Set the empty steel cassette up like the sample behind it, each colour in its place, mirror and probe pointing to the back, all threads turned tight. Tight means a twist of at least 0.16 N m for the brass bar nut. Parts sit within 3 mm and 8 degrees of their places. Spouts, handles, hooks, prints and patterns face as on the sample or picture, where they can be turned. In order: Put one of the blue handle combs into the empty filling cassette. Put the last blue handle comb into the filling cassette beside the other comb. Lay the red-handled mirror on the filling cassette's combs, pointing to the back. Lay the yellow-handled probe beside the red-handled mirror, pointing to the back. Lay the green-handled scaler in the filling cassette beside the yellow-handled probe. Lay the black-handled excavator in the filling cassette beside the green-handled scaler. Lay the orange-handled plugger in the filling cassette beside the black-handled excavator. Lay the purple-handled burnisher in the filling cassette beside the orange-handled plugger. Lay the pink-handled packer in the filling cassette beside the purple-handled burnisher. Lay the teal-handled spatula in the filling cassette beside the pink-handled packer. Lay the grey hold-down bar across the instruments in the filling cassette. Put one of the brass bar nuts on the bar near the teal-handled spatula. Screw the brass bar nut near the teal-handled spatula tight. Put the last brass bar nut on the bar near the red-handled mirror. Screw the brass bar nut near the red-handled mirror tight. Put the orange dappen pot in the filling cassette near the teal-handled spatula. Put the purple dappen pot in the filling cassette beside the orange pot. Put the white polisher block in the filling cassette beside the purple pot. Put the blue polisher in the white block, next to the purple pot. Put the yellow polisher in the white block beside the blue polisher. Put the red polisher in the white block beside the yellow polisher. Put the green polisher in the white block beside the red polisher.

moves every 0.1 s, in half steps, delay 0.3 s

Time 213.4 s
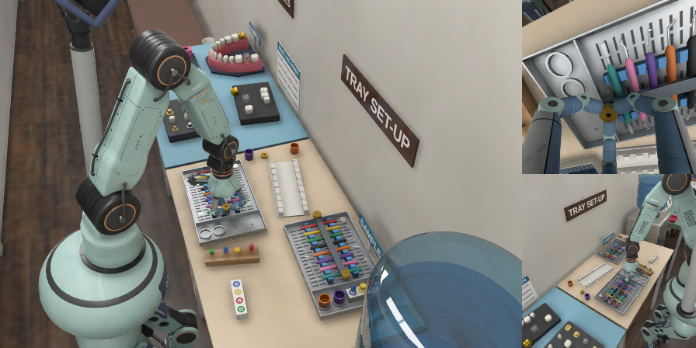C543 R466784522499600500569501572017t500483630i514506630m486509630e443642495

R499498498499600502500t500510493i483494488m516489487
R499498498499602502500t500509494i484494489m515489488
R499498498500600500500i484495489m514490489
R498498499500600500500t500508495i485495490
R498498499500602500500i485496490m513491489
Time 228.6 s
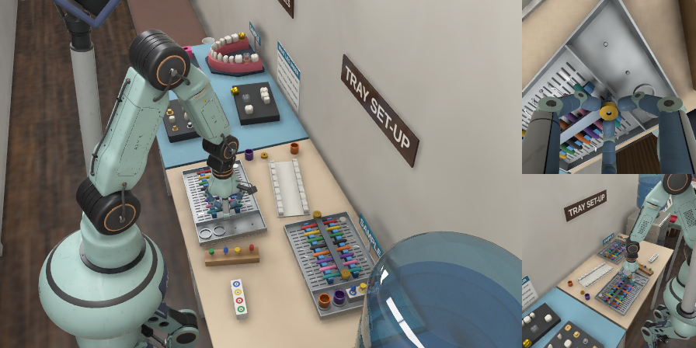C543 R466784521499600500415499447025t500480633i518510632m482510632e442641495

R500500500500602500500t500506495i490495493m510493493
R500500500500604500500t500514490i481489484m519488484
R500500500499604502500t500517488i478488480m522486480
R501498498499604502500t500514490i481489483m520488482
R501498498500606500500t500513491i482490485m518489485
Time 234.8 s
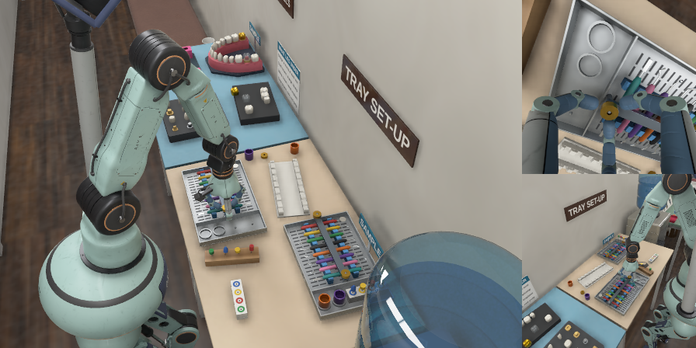C543 R466784521499600500461500592034t500475633i521513633m478513633e442641495

R500500500501396498500
R500500500501394498500
R500500500500396500500
R500500500500396500500
R500500500500406500500
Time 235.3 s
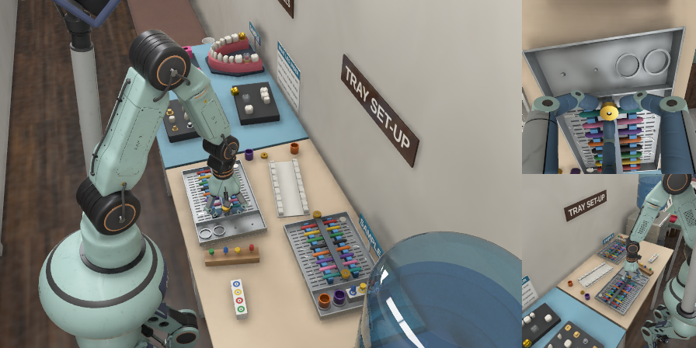C543 R466784521499600500402499517034t500475633i521513633m478513633e443641495

R500500500500428500500
R500500500500456500500
R500500500500480500500
hold
hold
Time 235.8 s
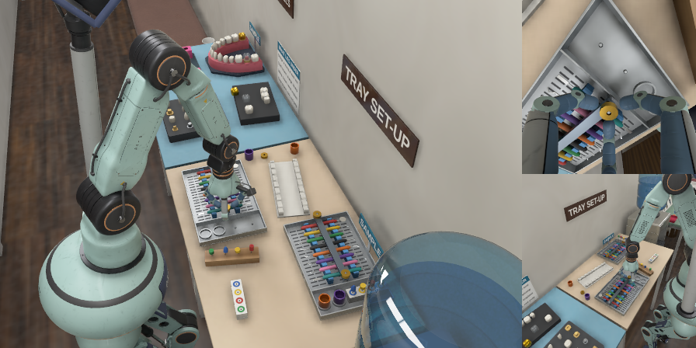C543 R466784521499600500419499441034t500475633i521513633m478513633e443641495

R500500500500504500500t500505500i496497500m505497500
R500500500500510500500
R500500500500526500500t500505500i495497500m505497500
R500500500500546500500t500503500i495498500m504497500
R500500500500574500500t500503500i497498500
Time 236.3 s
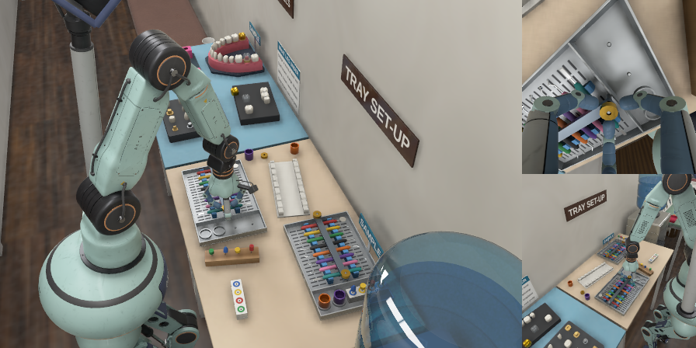C543 R466784521499600500421499438029t500478633i520511633m480511633e443641495

R500500500500594500500t500502498i494497496m506496496
R500500500500604500500t500510492i485491487m516491487
R500500500500604500500t500515488i478487480m522487479
R502500501498606499500t500513491i482489485m519488484
R502498501498606499500t500511493i484491487m516489487
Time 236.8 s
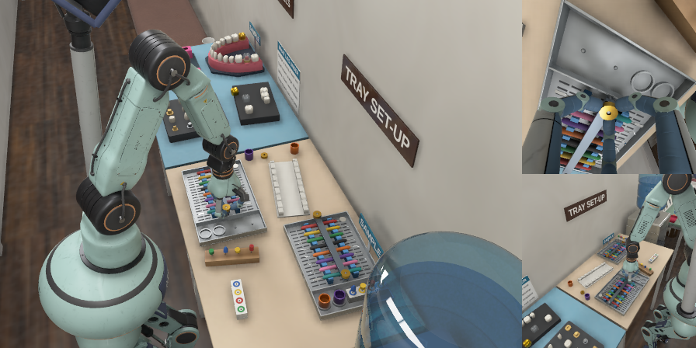C543 R466784521499600500400499496020t500482632i515509633m484509633e443641495

R502498501500604500500t500510494i485491489m514489489
R501498498500604500500t500509494i486492489m513490489
R501498498500606500500t500508494i487492490m512490490
R501498498499606502500t500508495i488492491m512491491
R501498498499604502500t500508495i488493491m511491491
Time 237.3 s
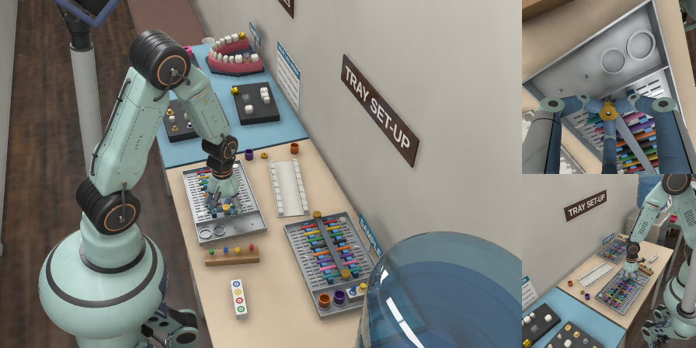C543 R466784521500600500441500581017t500483631i514508631m486509631e443642496

R501498498500604500500i488493492
R501498498500606500500
R501498498500606500500t500507495i489493492m511491492
R501498498500604500500
R499498498500604500500
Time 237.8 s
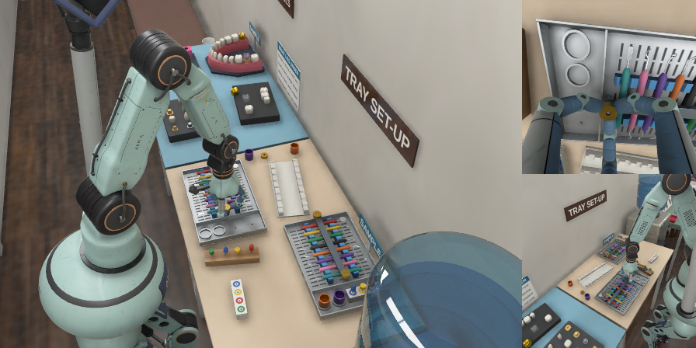C543 R466784522499600500535501594018t500482631i514508632m486509632e443642496

R499498498499606502500
R499498498499606502500
R498498499500606500500
R498498499498604499500
R498498499498604499500
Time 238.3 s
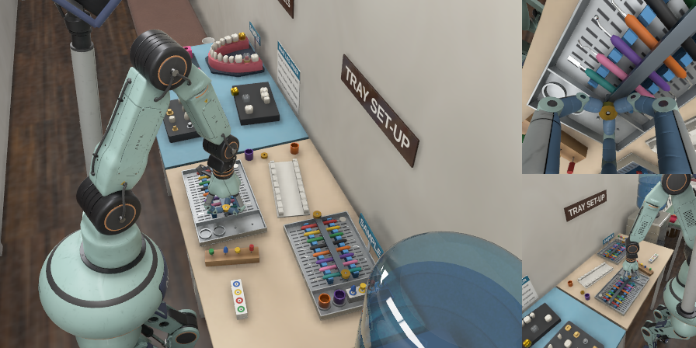C543 R467784521498600500597502522018t500482631i514508632m486508632e443642495

R498498499500604500500
R498498499500604500500
R498498501500604500500
R498498501500606500500
R499498502500606500500
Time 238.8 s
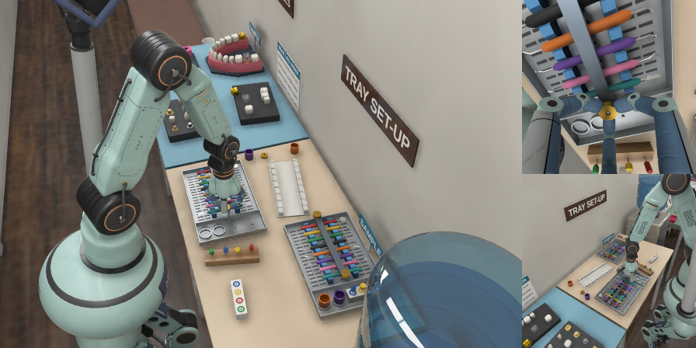C543 R467784521499600500573501432018t500482631i514508632m486508632e443642495

R499498502498604499500
R499498502498600499500m510491491
R499498502500582500500
R501498502500560500500
R501496502500534500500
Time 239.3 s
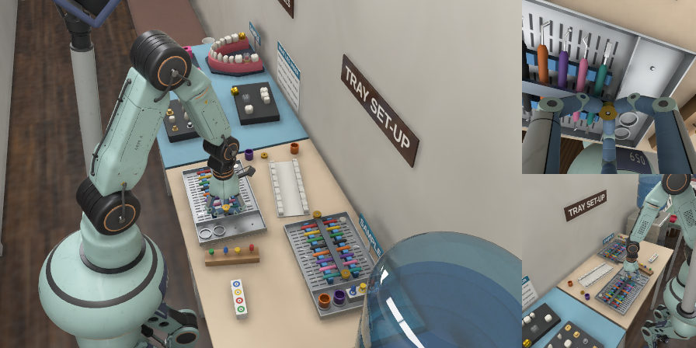C543 R466784521499600500484500401018t500482631i514508632m486508632e443642495

hold
R501498502
hold
Rt500506496i491494494m509493493
R501496502500496500500t500502499i497498498m503497498
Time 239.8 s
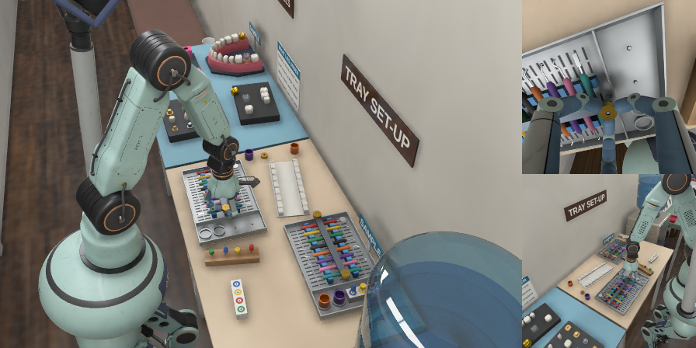C543 R466784521499600500448500414018t500482631i514508632m486508632e443642495

R501496504500488500500t500499500i501500500m499500500
R501498504500472500500t500497500i502501500m498501500
R501498502500452500500t500495500i504502500m496502500
R501498502500426500500t500494500i506503499m494503499
R500500500500406500500t500497501i506503500m495503500
R500500500500398500500i503502500m497502500
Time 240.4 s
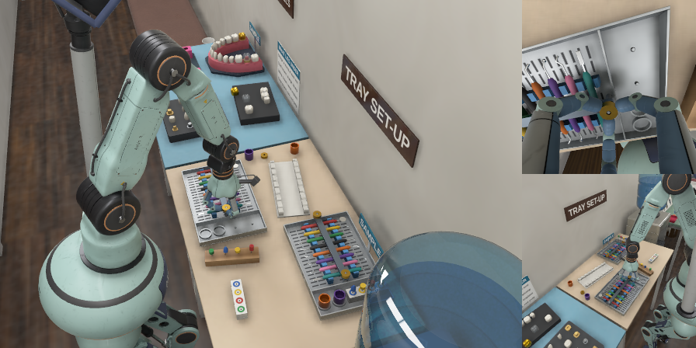C543 R466784521499600500461500408023t500480631i517510633m483509633e443641495

R500500500502398501500
R500500500502396499500
R500500500502394499500
R500500500500396500500
R500500500500398500500
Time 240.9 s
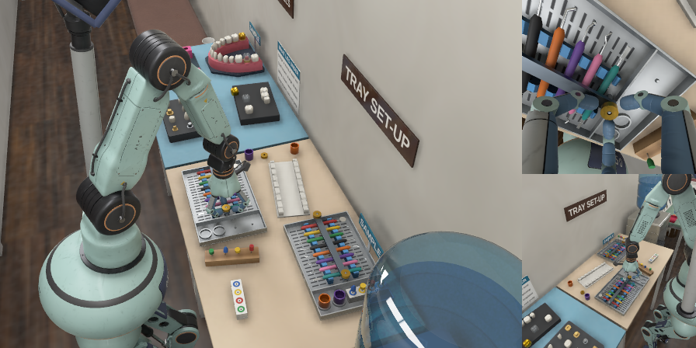C543 R466784522499600500547501412034t500475633i522513632m478512632e443641495

R500500500500396500500
R500500500500396500500
R500500500500394500500
R500500500502396501500
R500500500502396501500
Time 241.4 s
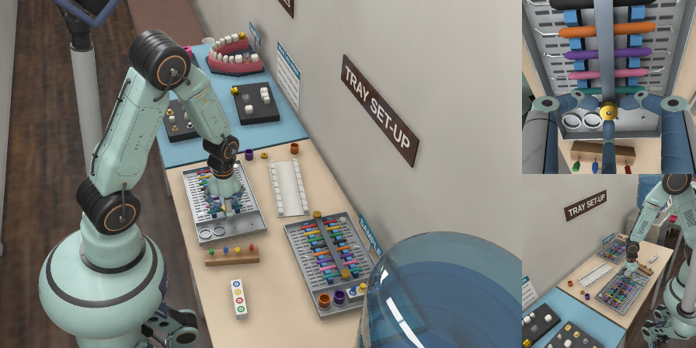C543 R466784522499600500600501490034t500476633i522513632m478512632e443641495

R500500500501398498500
R500500500501396498500
R500500500500394500500
R500500500500394500500
R500500500500396500500
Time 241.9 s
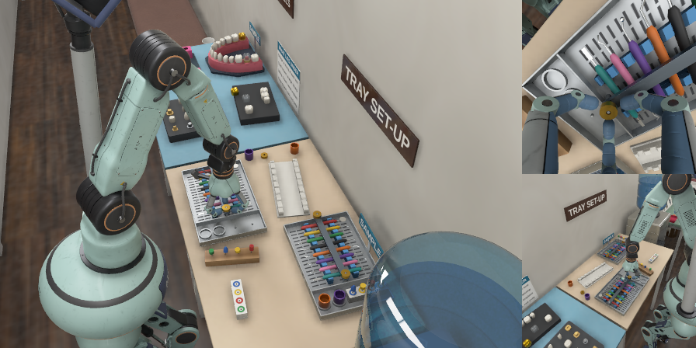C543 R466784522499600500564500577034t500476633i522513632m478512632e443641495

R500500500500398500500
R500500500500396500500
R500500500502394501500
R500500500502394501500
R500500500501396498500
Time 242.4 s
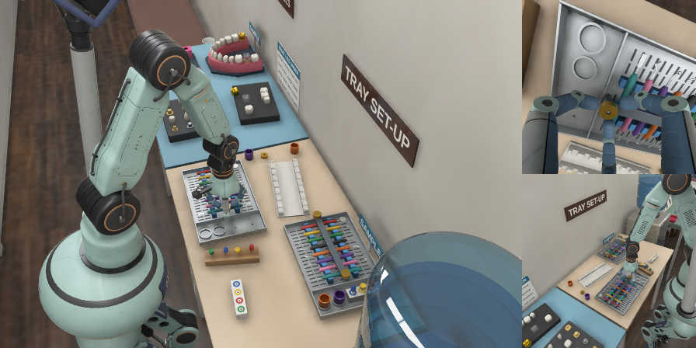C543 R466784522499600500471500596034t500476633i522513632m478512632e443642495

R500500500501396498500
R500500500500396500500
R500500500500396500500
R500500500502398501500
R500500500502400501500
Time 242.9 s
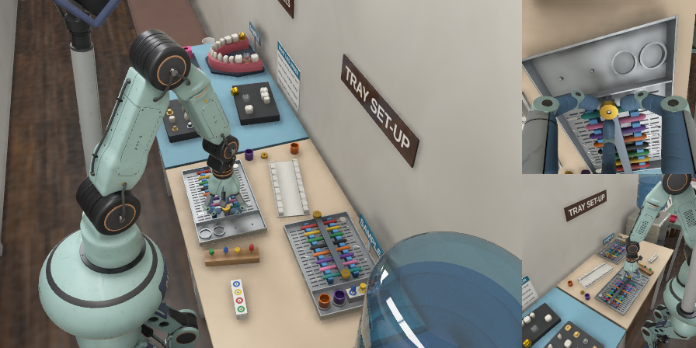C543 R466784522499600500404499529034t500476633i522513632m478512632e443642495

R500500500501416498500
R500500500501438498500
R500500500500468500500
hold
hold
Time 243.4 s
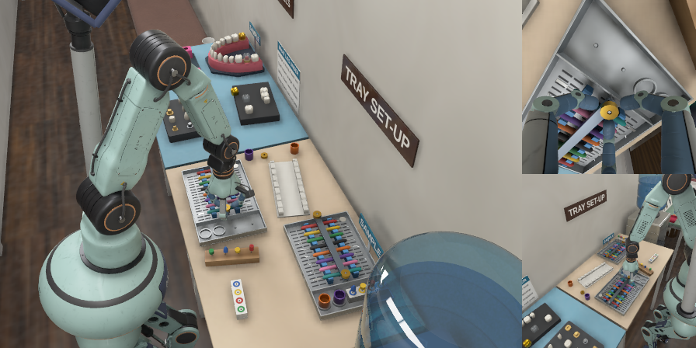C543 R466784522499600500416499445034t500476633i522513632m478512632e443641495

R500500500500504500500t500506500i496498500m504498500
R501500498500510500500
R501502498500526500500t500505500i496498500m504498500
R500500500500546500500t500503500i496497500m504498500
R498500499500572500500t500498500i496497500m504498500
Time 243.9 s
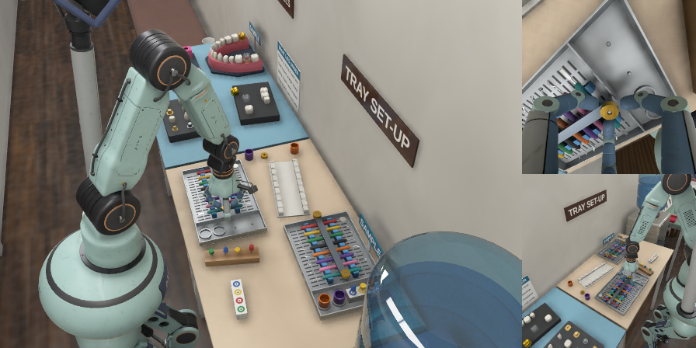C543 R466784522499600500420499440029t500479633i520512632m480511632e443642495

R498500499500594500500t500500499i498499499m502499499
R500500500500602500500t500508494i488494492m511493492
R500500500500604500500t500517488i480489482m520488482
R500500500498604501500t500518487i478487479m523486478
R500498500498604501500t500516489i481488482m520487481
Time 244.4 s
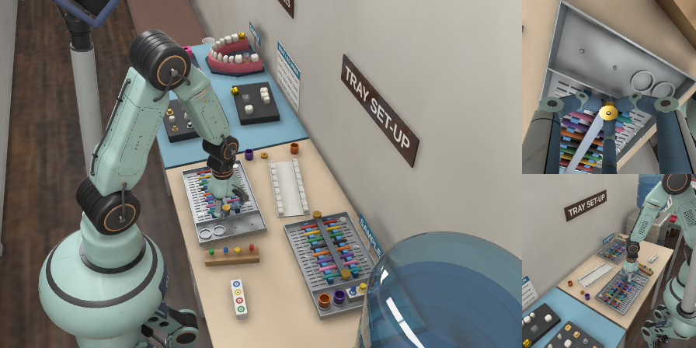C543 R466784521499600501400499498021t500481632i516509632m484510632e443641495

R500498500500604500500t500514490i482489485m518487484
R501496498500606500500t500513491i483489486m516488486
R501496498500604500500t500513492i484490488m515488487
R501498498500604500500t500512493i485490488m514489488
R501498498499606502500t500511493i486491489m513489489
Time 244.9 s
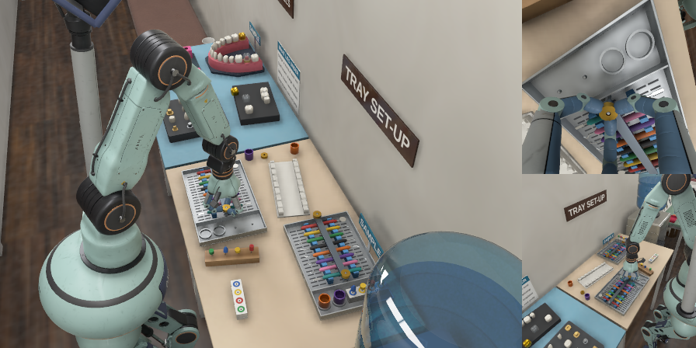C543 R466784521499600500442500582017t500483631i513508630m487510630e443642496

R501498498499606502500t500510494i487491490m512490490
R501498498500604500500i488492491
R499498498500604500500t500509494m511491491
R499498498500606500500i489492491
R499498498500604500500m510491491
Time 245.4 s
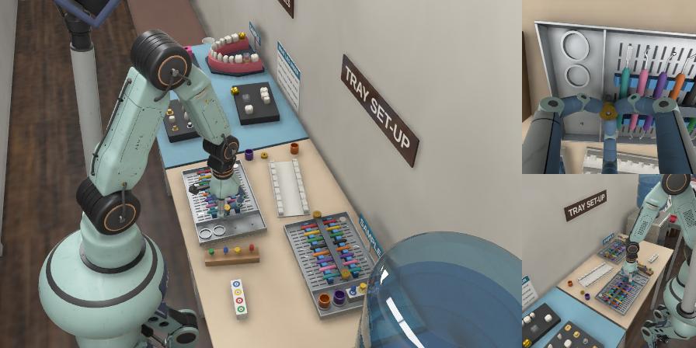C543 R466784522499600500536501593017t500483631i514508631m487510631e443642496

R498498499500604500500
R498498499499606502500
R498498499499604502500
R498498499500604500500
R498498499498606499500
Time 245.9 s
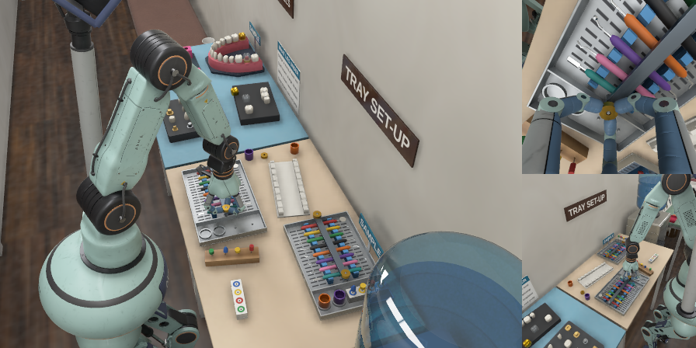C543 R466784521499600500598501522018t500483631i514508631m486510631e443642496

R498498499498606499500
R498498499500604500500
R498498499500604500500
R498498501500604500500
R498498501498604499500
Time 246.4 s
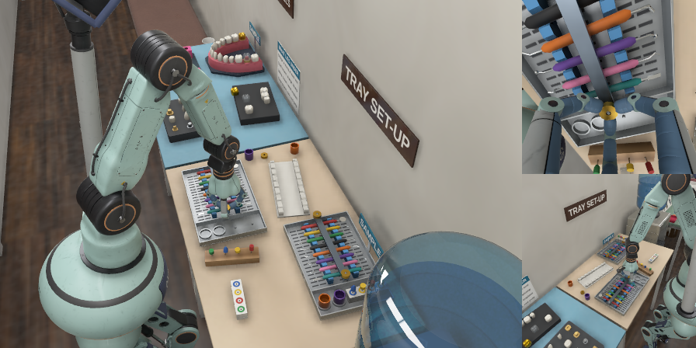C543 R466784521499600500572501431018t500483631i514508631m486510631e443642495

R500498500498604499500
R499498502500602500500i488493491m511490491
R499498502500582500500
R500498500500560500500i489493492m510490492
R499498502500532500500t500508495i490494493m508491493
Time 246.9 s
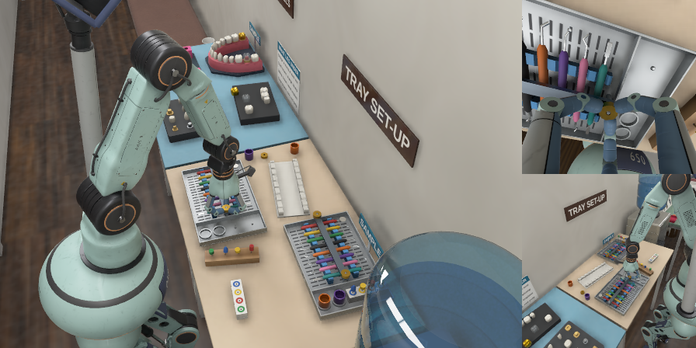C543 R466784521499600500484500401018t500483631i514508631m487510631e443642495

Rt500509494i489494492m509490492
Rt500510493i486493490m511489490
Rm511488490
Rt500508495i489495493m509492493
R502496501500498500500t500503499i496498498m503497498
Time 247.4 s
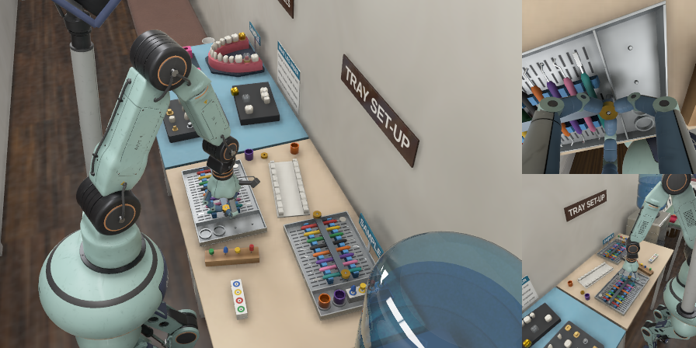C543 R466784521499600501449500414018t500483631i515507631m487510631e443642495

R502496501500492500500t500499500i501500500m499500500
R500496500500474500500t500497500i503501500m497501500
R500498500500454500500t500495499i504502499m496502499
R500500500500428500500t500494500i505503500m494502500
R500500500500408500500t500496501i504503501m495501501
R500500500501400498500m496500501
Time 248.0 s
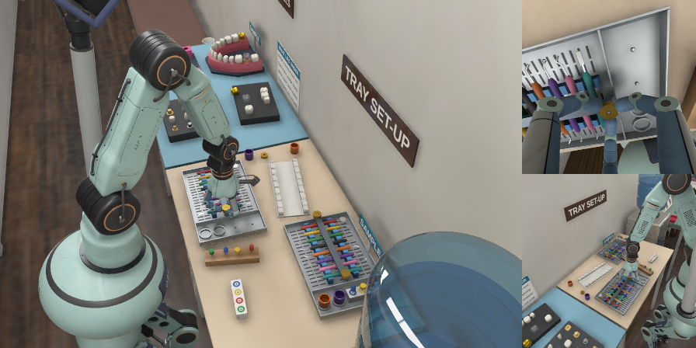C543 R466784521499600501461500408023t500480632i517509632m485512632e443641495

R500500500501402498500
R500500500500418500500m499500501
R500500500500442500500
R500500500500468500500
hold
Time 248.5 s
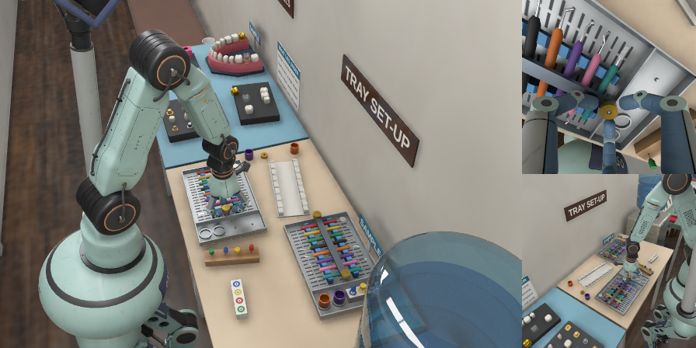C543 R466784521499600500543501410033t500475632i522512632m479513632e443641495

hold
Rt500505500i496498500m504497500
hold
Rt500505500i496498500m504497500
Rt500503500i496498500m505497500
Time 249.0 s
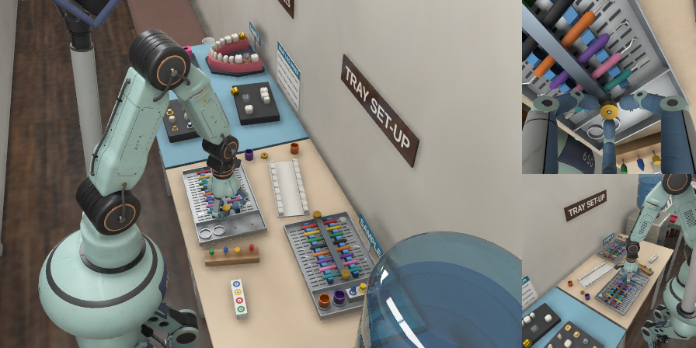C543 R466784521499600500561501420033t500475632i522512632m479513633e443641495

Rt500503500i496498500
Rt500501500i499500500
Rt500505496i491495494m509495493
Rt500512491i483490486m517490485
Rt500515489i479488482m521488481
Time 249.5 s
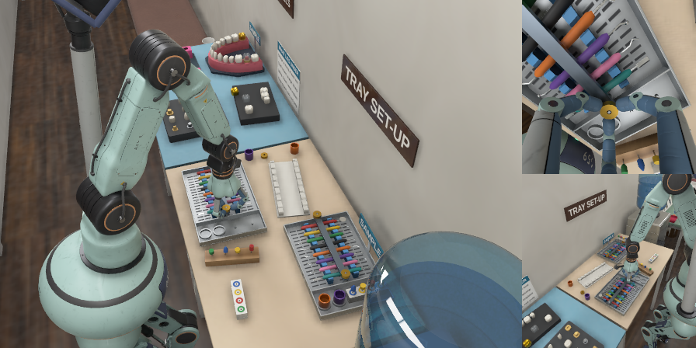C543 R466784521499600500560501420021t500481633i517509633m485509633e443641495

Rt500513491i481490485m519489484
hold
Rt500512492i482491486m518489486
Rt500511493i483491487m517490487
Ri484492488m516490487
Rt500510493m515490488
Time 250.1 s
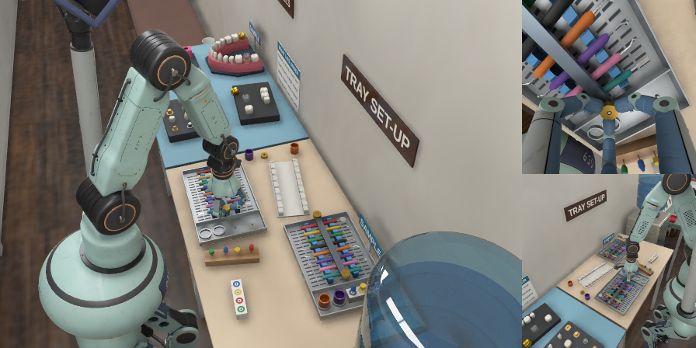C543 R466784521499600500560501420018t500483631i515508631m486508632e443642495

Ri484492489
R501496498t500510494i485493489m515491489
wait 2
R500496500500508500500
R500496500500518500500t500509494m514491489
R501496498501522498500
R500496500501522498500i485494490m513491490
R500496500500522500500i485495490
R500496500500520500500
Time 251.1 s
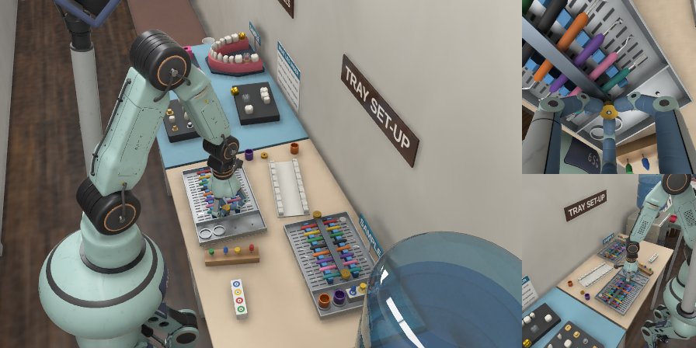C543 R466784521499600500552501414018t500482631i516507631m486509632e443641495

R500496500500516500500
R500496500500510500500t500508495i484497490m511489491
R500496500500508500500
R500496500500508500500
R500496500500508500500
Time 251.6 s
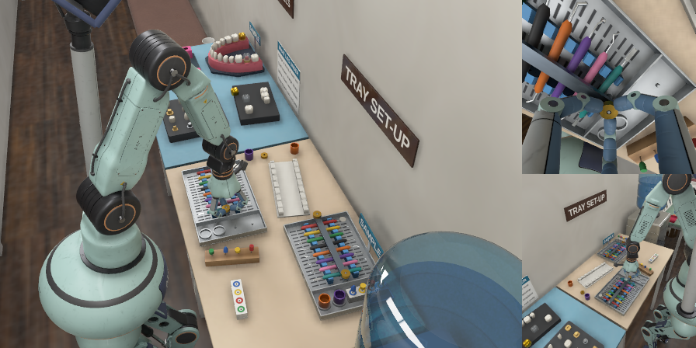C543 R466784521499600501538501407018t500483631i516506632m487509632e443641495

R500496500500508500500m510489491
R500496500500508500500i484497490
R500496500500508500500
R500496500498508499500
R500496500498508499500
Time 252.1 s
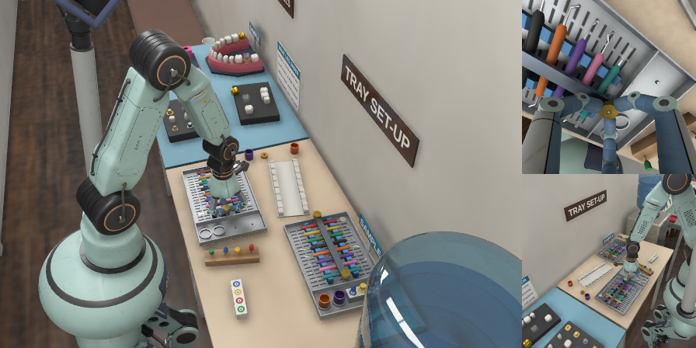C543 R466784521499600501532501405018t500483631i516507632m487509632e443641495

R500498500500508500500
R500498500500508500500
R500496500500508500500
R500496500500508500500
R500498500500508500500i484498490m509488491
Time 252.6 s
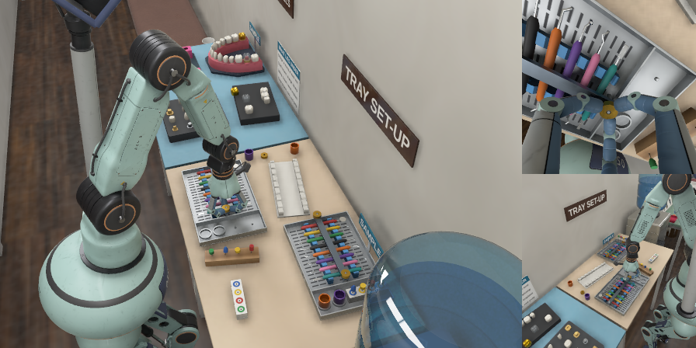C543 R466784521499600500525501403018t500482632i516507632m487509632e443641495

R500498500500508500500
R500496500500508500500
R500496500500508500500
R500496500500508500500
R500496500500508500500
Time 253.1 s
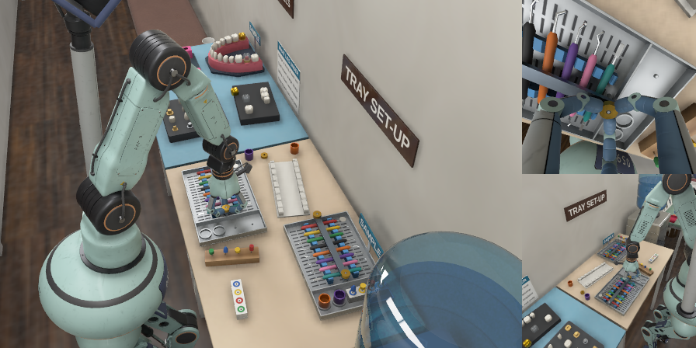C543 R466784521499600501519501402018t500482632i515509632m486509632e443641495

R500496500500508500500
R500496500500510500500
R500496500500510500500
R500496500500508500500t500508495i486495490m509487491
R500500500500498500500
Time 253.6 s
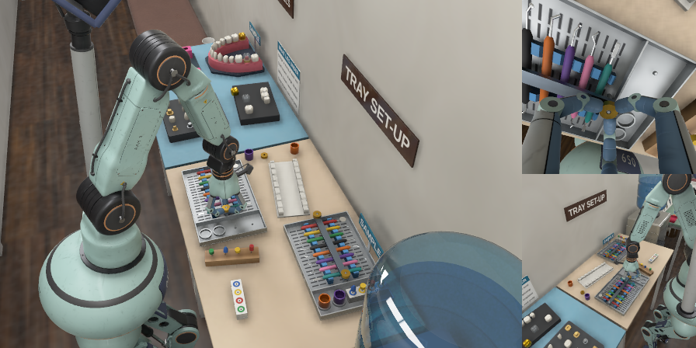C543 R466784521499600501512501401018t500482632i515509632m487509632e443641495

hold
hold
hold
hold
Rt500506496i490496493m507490493
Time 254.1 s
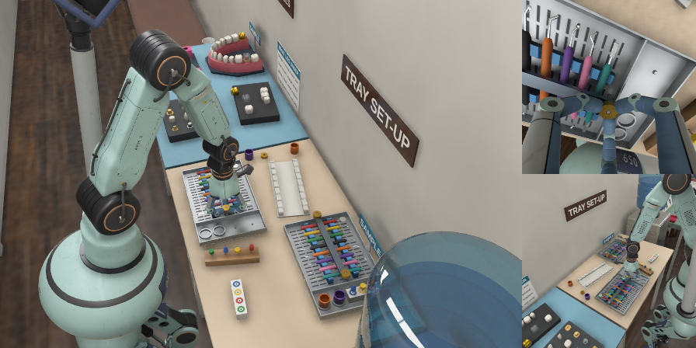C543 R466784521499600501512501401018t500482632i515509631m486509632e443641495

Rt500502499i496499498m502496498
Rt500499500i501500500m499500500
Rt500497500i502502500m497501500
Rt500495500i504503500m496502500
Rt500492501i506504500m492504500
Rt500495500m493503500
Rt500498500
Ri501500501m498500500
hold
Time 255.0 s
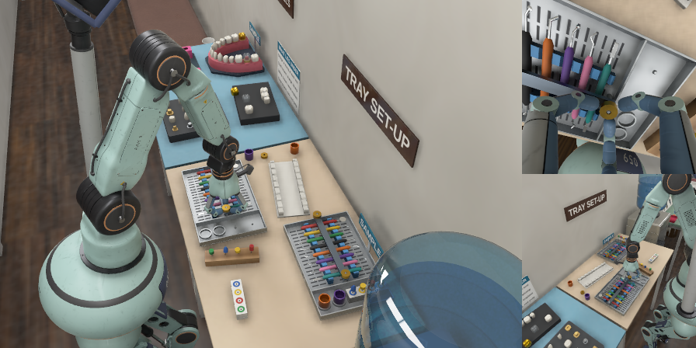C543 R466784521499600501512501401034t500474632i521513632m479513632e443641495

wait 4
R500502500
hold
hold
hold
R499484502
R504468509
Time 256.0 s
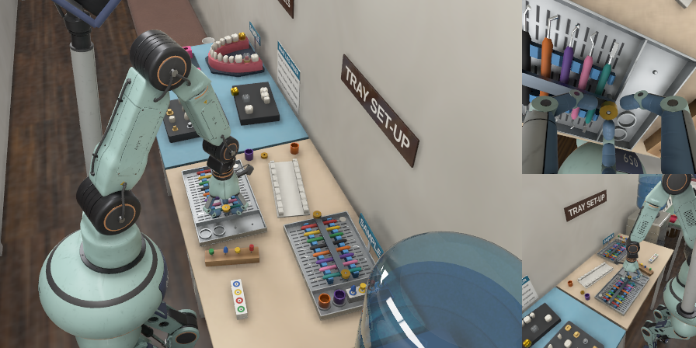C543 R466784521499600501512501401036t500474632i522513633m477513632e443642495

R513460533500496500500
R525462559500494500500
R534474583500490500500
R539486597500488500500
R540496599500488500500
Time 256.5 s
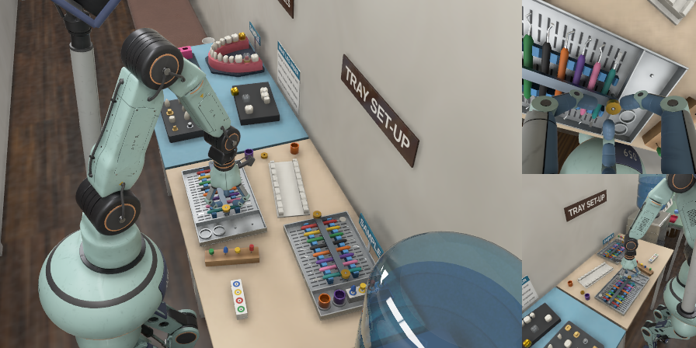C543 R469777528499600501514501401036t500474632i522513633m477513632e439639494

R540502599500488500500
R540506601501488498500
R540510601501490498500
R540514599501490498500
R540518599502488499500
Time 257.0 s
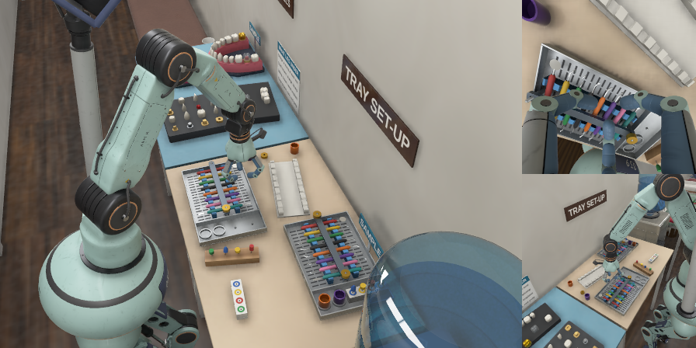C543 R480775555499600500525500403036t500474632i522513633m477513632e445648508

R540522599502488499500
R537526594501488498500
R534532583501490498500
R528534570502492499500
R517530542
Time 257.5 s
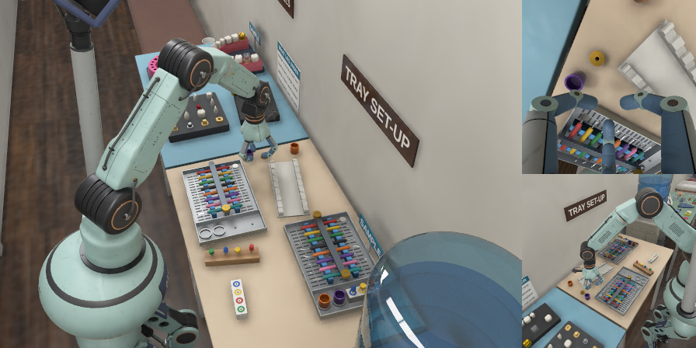C543 R490781582500600499535499406036t500474632i522513633m477513632e453664525

R509524519502498501500
R503514505
hold
R500500500501500498500
R500500500
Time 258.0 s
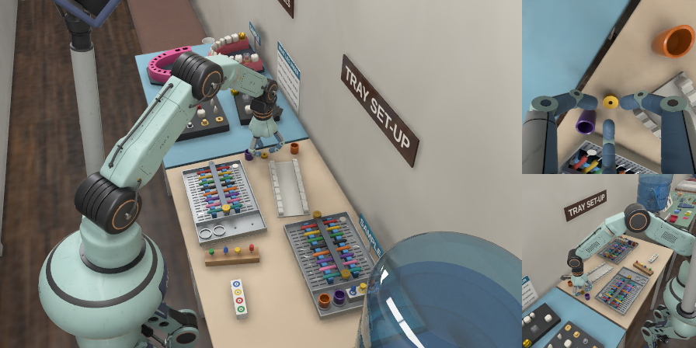C543 R494788592499600500539500408036t500474632i522513633m477513632e456675533

hold
hold
hold
R502512499
R503524497
R503526497
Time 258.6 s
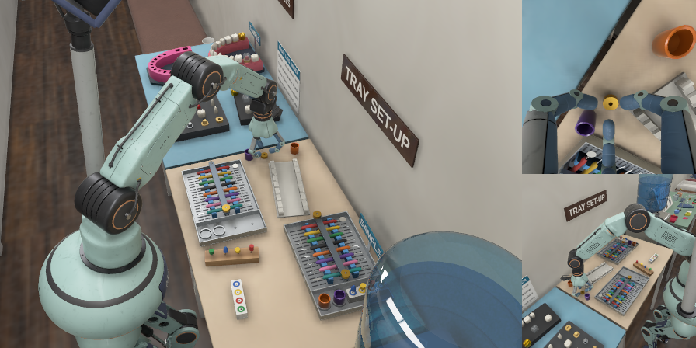C543 R494788592500600500539500408036t500474632i522513633m477513632e456675533

R502522499
R500512500
hold
hold
R500500500
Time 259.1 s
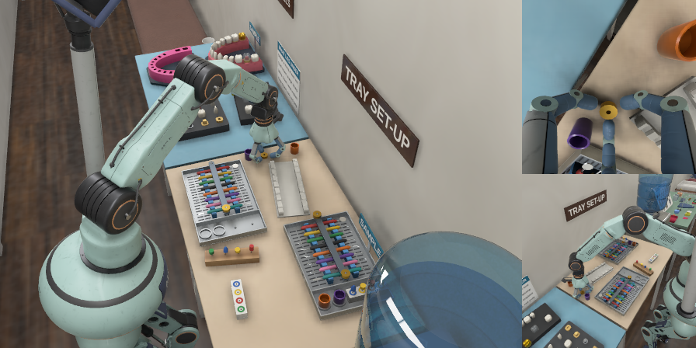C543 R495793592500600500539500408036t500474632i522513633m477513632e457678534

Rt500505501i496497500m505498501
Rm509495501
Rt500505500i495497500m504498500
Rt500504500i495498500m505497500
Ri496498500
Rt500503500
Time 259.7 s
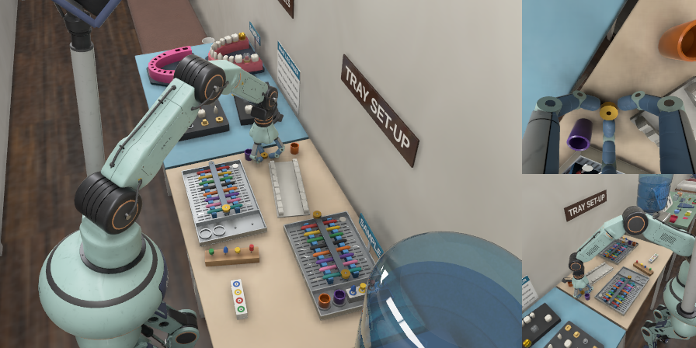C543 R495793592500600500539500408025t500479633i518510633m483510633e457678534

Rt500500499i497498498m503498498
Rt500502497i494497495m506497495
Rt500505496i491495493m509495493
hold
Ri492496495m508496495
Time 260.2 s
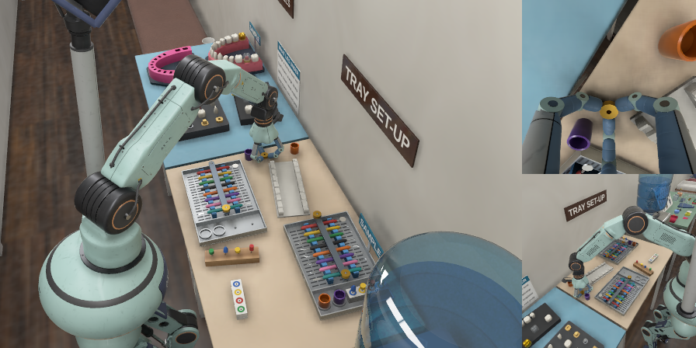C543 R495793592500600500539500408020t500480632i516509632m485508633e457678534

Ri492496496
hold
hold
R498486499
R494468498
